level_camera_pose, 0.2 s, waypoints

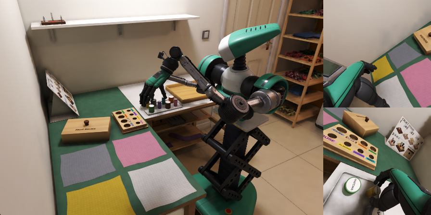R -104 753 1525, -1 100 0, -98 -1 -19, 36, tips 15 22 124, 24 72 125, 6 73 125, -10 40 66, -22 39 60. L -35 439 905, 0 100 0, 86 0 50, 96, tips 15 12 123, 21 -106 124, 4 -106 125, -13 -107 122, -28 -104 102. Base. Camera 815, 0 47 88, 100 0 0
R474688631499600500402499481036t500500500i500500500m500500500r500500500l500500500 L491610476500600500586500550096t500500500i500500500m500500500r500500500l500500500 B500500500

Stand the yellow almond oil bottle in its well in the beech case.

R474688631499600500402499481028t500504500i500496500m500496500
